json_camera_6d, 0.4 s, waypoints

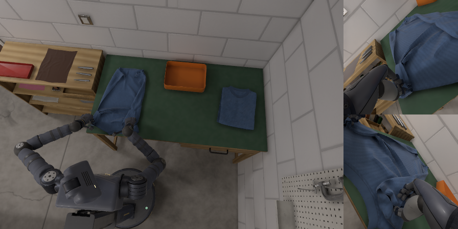R -312 86 1610, 13 32 94, -27 -90 35, 24, tips 15 27 124, 21 65 125, 4 66 125, -12 64 122, -27 68 110. L -614 60 1612, 0 36 93, -20 91 -35, 0, tips 14 -39 125, 22 -52 126, 7 -52 126, -13 -47 121, -27 -49 109. Base. Camera 2361, 0 -36 -93
{"right": {"position": [-0.312, 0.086, 1.610], "rotation": [-0.953, 0.302, 0.030, -0.274, -0.898, 0.346], "gripper": 0.024, "thumb": [0.015, 0.027, 0.124], "index": [0.021, 0.065, 0.125], "middle": [0.004, 0.066, 0.125], "ring": [-0.012, 0.064, 0.122], "little": [-0.027, 0.068, 0.110]}, "left": {"position": [-0.614, 0.060, 1.612], "rotation": [0.979, 0.192, -0.072, -0.205, 0.913, -0.352], "gripper": 0.000, "thumb": [0.014, -0.039, 0.125], "index": [0.022, -0.052, 0.126], "middle": [0.007, -0.052, 0.126], "ring": [-0.013, -0.047, 0.121], "little": [-0.027, -0.049, 0.109]}, "base": [0.000, 0.000, 0.000]}

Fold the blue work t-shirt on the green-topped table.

{"right": {"position": [-0.309, 0.090, 1.607], "rotation": [-0.953, 0.302, 0.031, -0.274, -0.898, 0.345], "gripper": 0.012, "thumb": [0.015, 0.033, 0.124], "index": [0.021, 0.058, 0.125], "middle": [0.004, 0.060, 0.125], "ring": [-0.012, 0.056, 0.122], "little": [-0.027, 0.059, 0.110]}, "left": {"position": [-0.614, 0.060, 1.612], "rotation": [0.979, 0.192, -0.071, -0.204, 0.913, -0.353], "gripper": 0.000, "thumb": [0.022, -0.085, 0.096], "index": [0.018, -0.025, 0.112], "middle": [0.005, -0.038, 0.118], "ring": [-0.013, -0.047, 0.121], "little": [-0.027, -0.049, 0.109]}, "base": [0.000, 0.000, 0.000]}
